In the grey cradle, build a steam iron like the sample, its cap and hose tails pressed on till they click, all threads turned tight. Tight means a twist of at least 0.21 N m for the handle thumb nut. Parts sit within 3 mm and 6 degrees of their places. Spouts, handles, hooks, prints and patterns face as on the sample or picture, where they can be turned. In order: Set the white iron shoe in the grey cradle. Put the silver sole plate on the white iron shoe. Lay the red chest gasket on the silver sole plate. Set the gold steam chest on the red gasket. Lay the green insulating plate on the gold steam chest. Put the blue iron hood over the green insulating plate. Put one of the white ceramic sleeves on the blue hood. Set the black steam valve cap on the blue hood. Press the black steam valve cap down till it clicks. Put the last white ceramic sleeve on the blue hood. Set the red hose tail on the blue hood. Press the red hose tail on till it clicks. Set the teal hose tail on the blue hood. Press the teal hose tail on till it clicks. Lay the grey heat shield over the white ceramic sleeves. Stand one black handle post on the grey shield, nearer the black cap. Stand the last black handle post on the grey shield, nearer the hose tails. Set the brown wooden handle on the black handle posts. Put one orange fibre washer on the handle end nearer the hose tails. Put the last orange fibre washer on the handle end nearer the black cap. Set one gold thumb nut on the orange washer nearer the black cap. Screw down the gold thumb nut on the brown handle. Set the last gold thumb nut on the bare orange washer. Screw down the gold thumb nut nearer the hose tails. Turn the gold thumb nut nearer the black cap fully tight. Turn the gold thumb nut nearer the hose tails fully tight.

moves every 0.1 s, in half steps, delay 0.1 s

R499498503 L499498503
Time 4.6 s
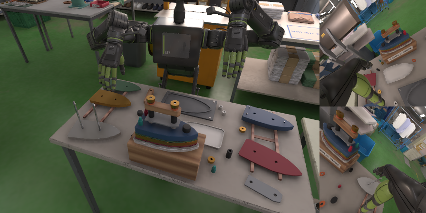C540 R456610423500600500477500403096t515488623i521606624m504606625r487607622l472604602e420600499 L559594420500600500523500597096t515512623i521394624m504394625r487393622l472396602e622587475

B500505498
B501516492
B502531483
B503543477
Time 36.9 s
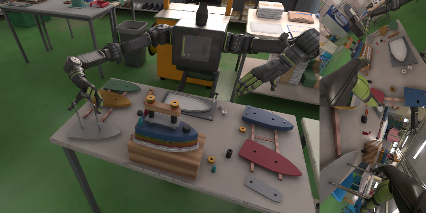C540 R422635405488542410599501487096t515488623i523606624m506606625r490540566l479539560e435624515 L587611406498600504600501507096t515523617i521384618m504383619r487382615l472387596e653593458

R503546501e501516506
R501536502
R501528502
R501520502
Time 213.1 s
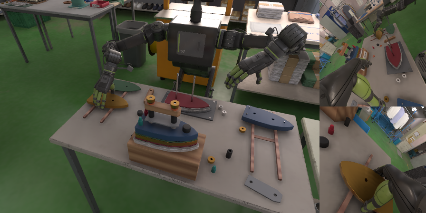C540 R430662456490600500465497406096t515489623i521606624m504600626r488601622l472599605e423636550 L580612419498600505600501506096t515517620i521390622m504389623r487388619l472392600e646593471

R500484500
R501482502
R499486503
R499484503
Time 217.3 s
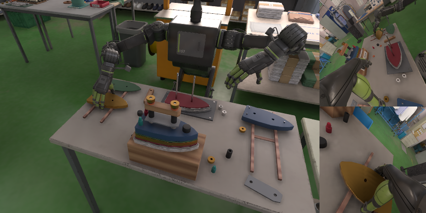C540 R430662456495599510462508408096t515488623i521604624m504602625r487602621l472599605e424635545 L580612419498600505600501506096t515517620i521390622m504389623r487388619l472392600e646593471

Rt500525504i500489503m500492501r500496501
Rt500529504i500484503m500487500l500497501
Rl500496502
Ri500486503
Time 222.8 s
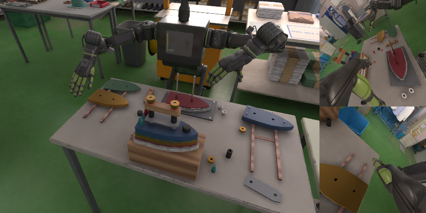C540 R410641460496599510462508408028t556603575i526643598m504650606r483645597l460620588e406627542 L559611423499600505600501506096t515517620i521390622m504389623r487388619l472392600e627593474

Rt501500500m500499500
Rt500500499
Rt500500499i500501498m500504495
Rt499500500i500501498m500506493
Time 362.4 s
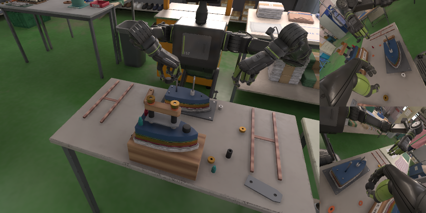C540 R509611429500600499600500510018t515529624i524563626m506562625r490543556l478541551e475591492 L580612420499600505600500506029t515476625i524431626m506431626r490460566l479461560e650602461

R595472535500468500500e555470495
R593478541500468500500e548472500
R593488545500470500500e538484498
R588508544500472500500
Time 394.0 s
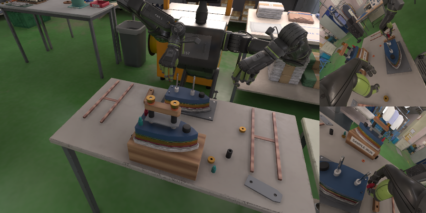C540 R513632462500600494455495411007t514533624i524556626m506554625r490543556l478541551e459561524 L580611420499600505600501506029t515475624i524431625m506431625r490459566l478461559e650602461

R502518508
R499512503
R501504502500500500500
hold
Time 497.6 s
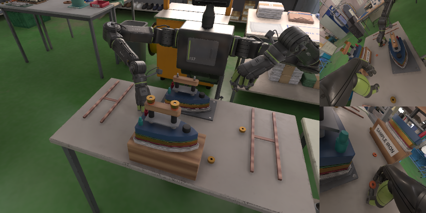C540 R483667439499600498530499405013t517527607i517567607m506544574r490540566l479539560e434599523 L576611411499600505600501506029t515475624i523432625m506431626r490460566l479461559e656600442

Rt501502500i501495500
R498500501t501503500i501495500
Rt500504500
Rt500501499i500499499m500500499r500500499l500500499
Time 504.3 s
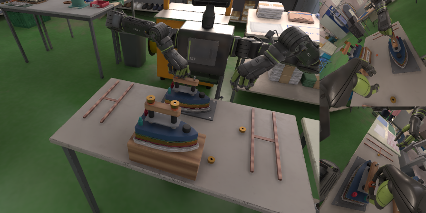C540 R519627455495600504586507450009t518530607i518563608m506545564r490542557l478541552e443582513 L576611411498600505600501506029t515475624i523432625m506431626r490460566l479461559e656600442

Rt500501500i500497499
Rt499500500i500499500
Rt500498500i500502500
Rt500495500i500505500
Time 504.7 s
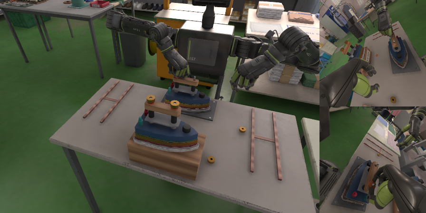C540 R519627455495600504586506450009t518530607i518563608m506545564r490542557l478541552e443582513 L576611411498600505600501506029t515475624i523432625m506431626r490460566l479461559e656600442

Rt499492500i499509499m500499503r500500502l500500502
Rt499495500i499507500m500499506r500498503l500500503
Rm500500506r500499506l500499503
Rm500500506l500500503
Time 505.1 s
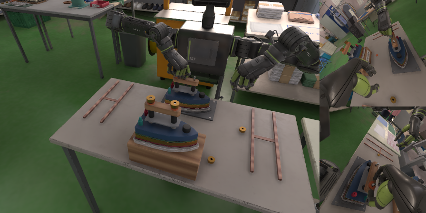C540 R519627455495600504586507450019t517523607i517570608m506544567r490541559l478541554e443582513 L576611411498600505600501506029t515475624i523432625m506431626r490460566l479461559e656600442

Rm500500504r500500504l501498503
Rm500500503l501499503
Rm500500502r500500502l501499503
hold
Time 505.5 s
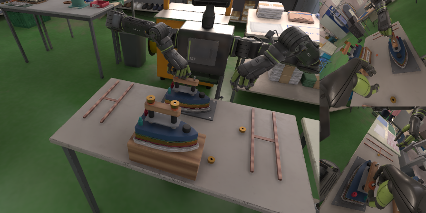C540 R519627455495600504586506450020t517523607i517571608m506544574r490540565l479539559e443582513 L576611411498600505600501506029t515475624i523432625m506431626r490460566l479461559e656600442

Rr500500501
R499490503
R501474502
R499462494500504500500
R492458479499510498500
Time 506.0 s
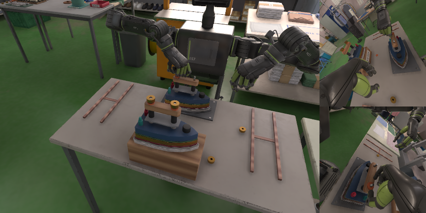C540 R519624455495600504586506449020t517523607i517571608m506544574r490540566l479539560e444581513 L576611411499600505600501506029t515475624i523432625m506431626r490460566l479461559e656600442

R483472459497520499500
R475500438497530499500e510490489
R470522425496536498500e512494484
R470528420496538498500
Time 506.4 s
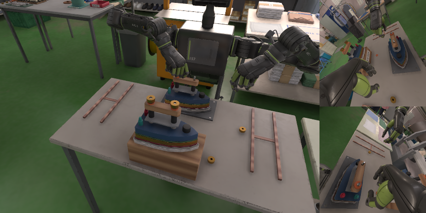C540 R515621444496600503576505435020t517523607i517571608m506544574r490540566l479539560e446579512 L576611411498600505600501506029t515475624i523432625m506431626r490460566l479461559e656600442

R470528420496538498500
R471528422495538499500
R471532422495538499500e521496472
R471536422495538499500
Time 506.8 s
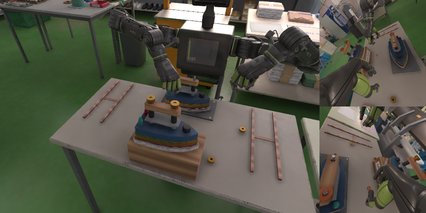C540 R509627426499600502555502416020t517523607i517571608m506544574r490540566l479539560e449579506 L576611411499600505600501506029t515475624i523432625m506431626r490460566l479461559e656600442

R472550428496536500500
R477576441496530500500
R483590459496520500500
R491590480497512499500e509526472
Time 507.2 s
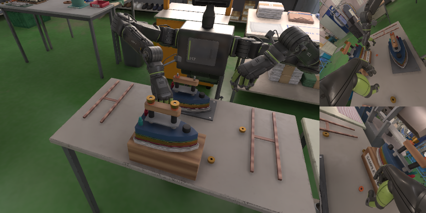C540 R503641412500600500533500406020t517523607i517571608m506544574r490540566l479539560e453581498 L576611411498600505600501506029t515475624i523432625m506431626r490460566l479461559e656600442

R496572493e504518484
R498548501
R499526503
R501512502
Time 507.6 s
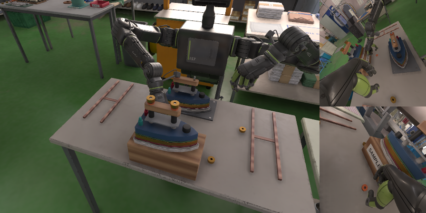C540 R502655409500600499530499405020t517523607i517571608m506544574r490540566l479539560e454585494 L576611411498600505600501506029t515475624i523432625m506431626r490460566l479461559e657600442

R499504503
R499500503
hold
hold
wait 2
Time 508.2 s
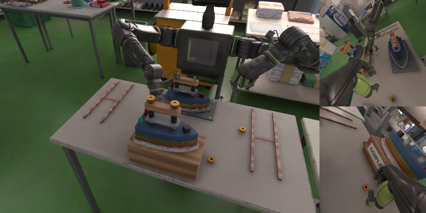C540 R503656409500600499530499405020t517523607i517571608m506544574r490540566l479539560e454586494 L576611411498600505600501506029t515475624i523432625m506431626r490460566l479461559e657600442

R499512503
R499526503
R499538503
R501538502
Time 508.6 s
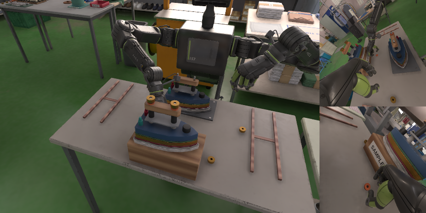C540 R503660409500600499530499405020t517523607i517571608m506544574r490540566l479539560e454588493 L576611411498600505600501506029t515475624i523432625m506431626r490460566l479461559e657600442

R499532503
R499524503
R498514501e506500494
R498506501e506498494
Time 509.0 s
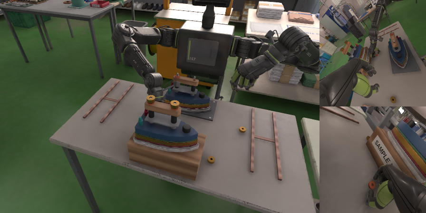C540 R503667409500600499530499405020t517523607i517571608m506544574r490540566l479539560e454591492 L576611411498600505600501506029t515475624i523432625m506431626r490460566l479461559e657600442

hold
R499500503i499500500
hold
hold
Ri500501500
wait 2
Rt501505499i501496500
Rt501505500
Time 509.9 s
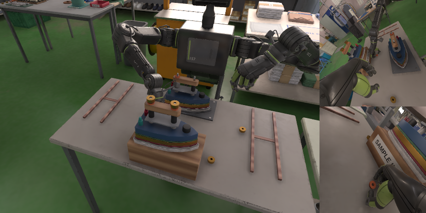C540 R503667409500600499530499405019t517523607i517571607m506544574r490540566l479539560e455591491 L576611411498600505600501506029t515475624i523432625m506431626r490460566l479461559e657600442

Ri500495501
Rt500502500i500496501
Ri500495501
Rt500497500i501495500
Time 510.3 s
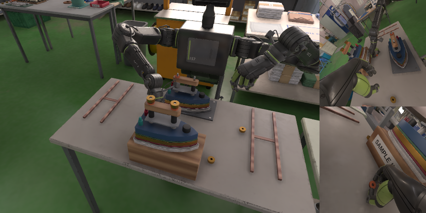C540 R503667409500600499530499405012t517528607i517566608m506544574r490540566l479539560e455591491 L576611411498600505600501506029t515475624i523432625m506431626r490460566l479461559e657600442

Ri501495500
Ri501495500
Ri500495500
Ri500495500
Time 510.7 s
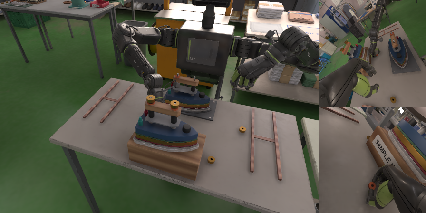C540 R503667409500600499530499405012t517525607i519560608m506544574r490540566l479539560e455591491 L576611411498600505600501506029t515475624i523432625m506431626r490460566l479461559e657600442

Rt500503499i500499499
Rt500505498i501498498m500500497r500500498l500500498
Rt500505498r500500497
Rm500500497l501500497
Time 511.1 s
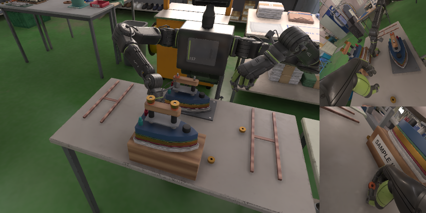C540 R503667409500600499530499405010t518527606i518560608m506544573r490540565l479539559e455591491 L576611411498600505600501506029t515475624i523432625m506431626r490460566l479461559e657600442

Rt499502499m500500497r500500497
Ri500495498m500500497r500500497l501501497
hold
R499494503m500500497r500500497l500500498
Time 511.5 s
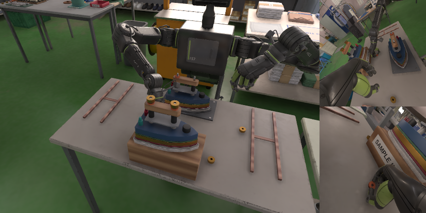C540 R503667409500600499530499405009t518528606i518561608m506544569r490540561l479540555e455591491 L576611411498600505600501506029t515475624i523432625m506431626r490460566l479461559e657600442

R499486503m500500497r500501497l500500498
R499478503
R501474502m500501498l500501498
R502474503
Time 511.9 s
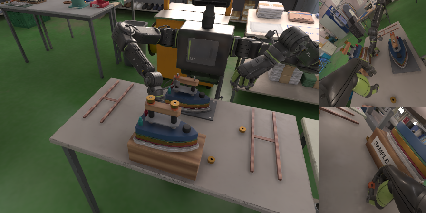C540 R503664410500600499530499405009t518528607i518561608m506544566r490541558l479540553e454590492 L576611411498600505600501506029t515475624i523432625m506431626r490460566l479461559e657600442

R504476507500498500500r500501499l500501499
R510470513500494500500
R518460522501490502500
R530450536501486502500
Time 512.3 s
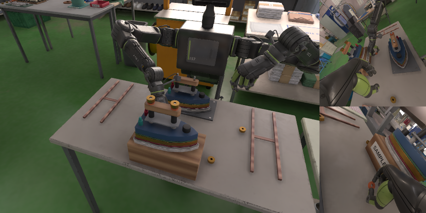C540 R504659411500600499533499406010t518528607i518561608m506545565r490542557l478541552e454588493 L576611411498600505600501506029t515475624i523432625m506431626r490460566l479461559e657600442

R541438546503482501500e500466521
R546430552503480501500
R548426555503478501500
R549424557503476501500
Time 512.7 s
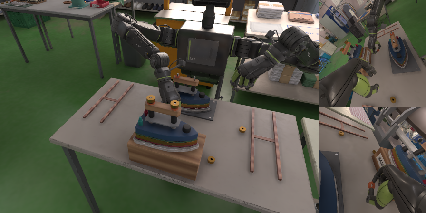C540 R513645421498600500545501411010t518528607i518561608m506545565r490542557l478541552e454581498 L576611411498600505600501506029t515475624i523432625m506431626r490460566l479461559e657600442

R548426555503476501500
R548426555503476501500e509470516
R548426555504478502500
R551426556504478502500
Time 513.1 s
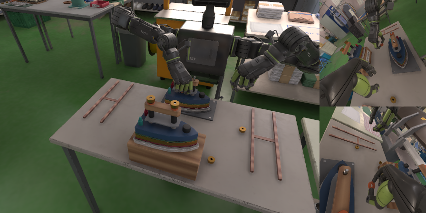C540 R524629433497600501560503420010t518528607i518561608m506545565r490542557l478541552e454575502 L576611411498600505600501506029t515475624i523432625m506431626r490460566l479461559e656600442

R551426556503476501500
R547434553503478501500
R542450547503480501500e517478502
R530474536503486501500
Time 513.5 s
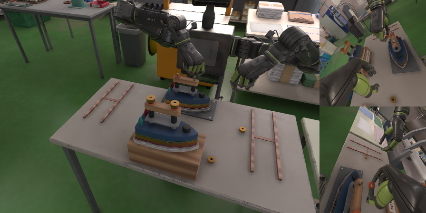C540 R535615444495600502573505432010t518528607i518561608m506545565r490542557l478541552e457569504 L576611411498600505600501506029t515475624i523432625m506431626r490460566l479461559e656600442

R514502520
R504516507502498499500
R499512503
R498504501
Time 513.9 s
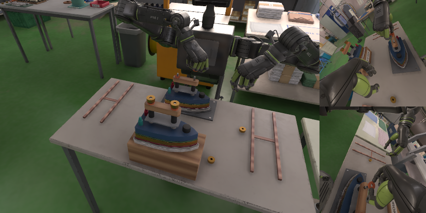C540 R538615448495600503576506435010t518528607i518561608m506545565r490542557l478541552e459568503 L576611411498600505600501506029t515475624i523432625m506431626r490460566l479461559e656600442

hold
hold
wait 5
R498500504
hold
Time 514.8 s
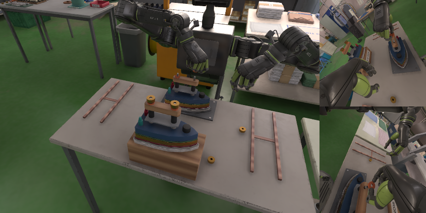C540 R538616448495600503576506435010t518528607i518561608m506545565r490542557l478541552e459568503 L576611411498600505600501506029t515475624i523432625m506431626r490460566l479461559e656600442

R498498504t498501499i501495497r500501500
hold
hold
R499508503499500498500
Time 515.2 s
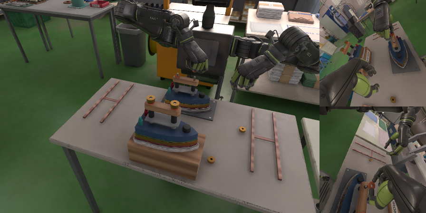C540 R538616448495600504576506435010t516527607i518560607m506545565r490542557l478541552e458568503 L576611411498600505600501506029t515475624i523432625m506431626r490460566l479461559e656600442

R499518503500498496500
R498522501
R498522501500500496500
R499518503
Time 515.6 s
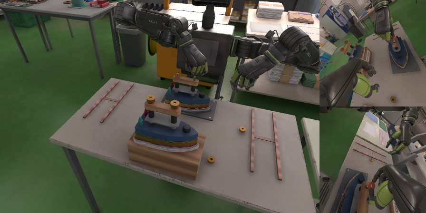C540 R538620448497600503577504436010t516527607i518560607m506545565r490542557l478541552e457570503 L576611411498600505600501506029t515475624i523432625m506431626r490460566l479461559e656600442

R498514504
R499510503
R499508503
R499506503
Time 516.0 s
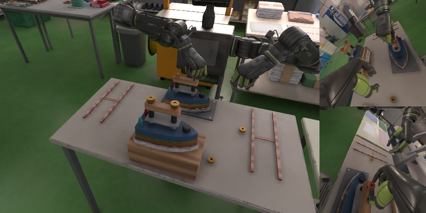C540 R538623448498600503576503436010t516527607i518560607m506545565r490542557l478541552e456572502 L576611411498600505600501506029t515475624i523432625m506431626r490460566l479461559e656600442

Re501496502
R499500503
hold
hold
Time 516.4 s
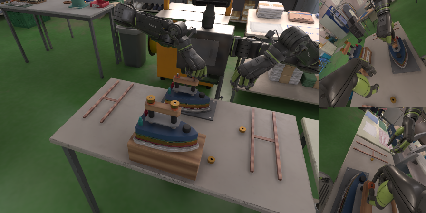C540 R538624448498600503576504436010t516527607i518560607m506545565r490542557l478541552e456572502 L576611411498600505600501506029t515475624i523432625m506431626r490460566l479461559e656600442

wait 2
R499504503
R499510503
R499514503t501502498i501496499
R499512503
